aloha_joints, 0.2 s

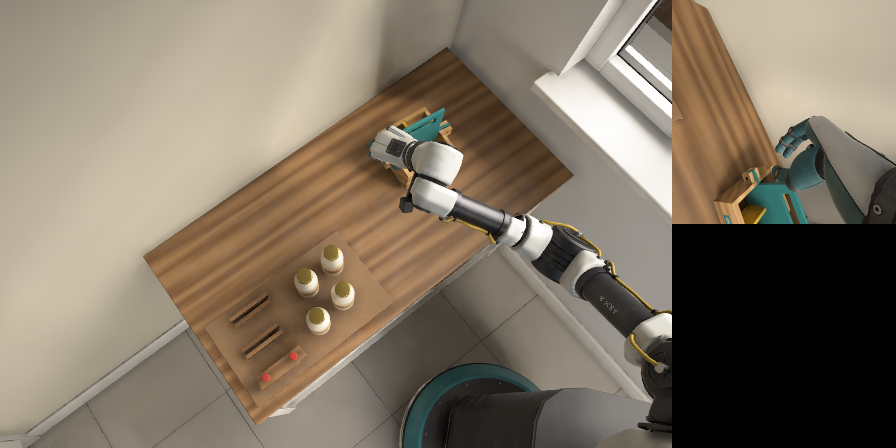R joints 23 42 84 18 -69 5, 521 -580 1039, 0 -31 -95, 96 -25 9, 18, tips 15 30 125, 23 63 126, 6 63 125, -10 40 66, -21 39 60. Torso joints 445. Base. Camera 496 -39 2170, 9 -30 -95, -97 -22 -2
[0.409, 0.735, 1.462, 0.313, -1.210, 0.095, 0.19, 0.015, 0.030, 0.125, 0.023, 0.063, 0.126, 0.006, 0.063, 0.125, -0.010, 0.040, 0.066, -0.021, 0.039, 0.060, 0.445, 0.000, 0.000, 0.000]

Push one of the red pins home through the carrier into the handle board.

[0.432, 0.630, 1.531, 0.308, -1.230, -0.085, 0.19, 0.015, 0.031, 0.125, 0.023, 0.064, 0.126, 0.006, 0.064, 0.126, -0.010, 0.040, 0.066, -0.021, 0.039, 0.059, 0.445, 0.000, 0.000, 0.000]
